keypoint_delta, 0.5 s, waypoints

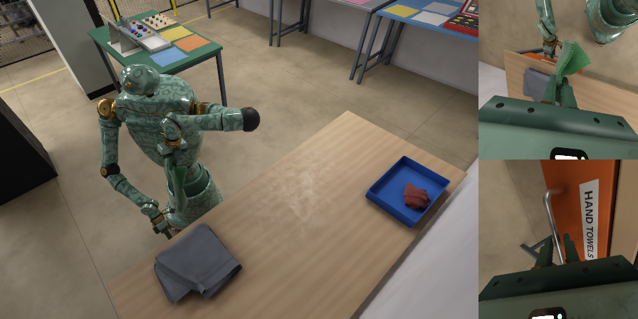R -426 1274 585, 45 71 -54, 46 -70 -54, 21. L -342 855 730, -22 96 -20, 74 30 61, 10. Base. Camera 1975, -5 75 66, 100 6 0

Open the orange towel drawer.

R500499501506490490492512507 L500500500497498497503501503 B500500500
